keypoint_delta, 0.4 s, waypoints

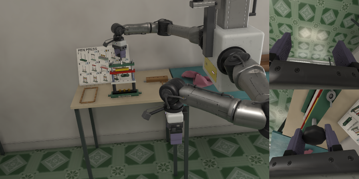R -141 563 1664, 0 100 0, -66 0 75, 46. L 99 579 783, 0 100 0, -2 0 100, 94. Base. Camera 1628, -4 45 89, 100 8 0

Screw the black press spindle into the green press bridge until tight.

R499499500506500486492500514 L499500500 B500500500
